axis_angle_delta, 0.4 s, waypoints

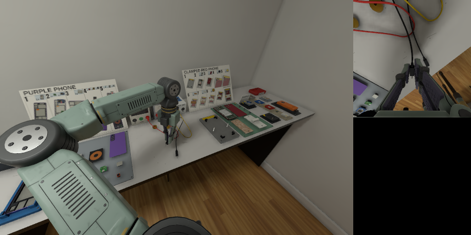R 636 40 899, -10 3 -99, -41 -91 1, 11. Base. Camera 242 1 1320, 80 0 -61, 1 -100 0

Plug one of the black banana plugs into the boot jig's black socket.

position: 6.6 -3.4 1.7; rotation: 0.07 -0.33 -0.94 37.9; gripper: 0.0
base: 0.0 0.0 0.0
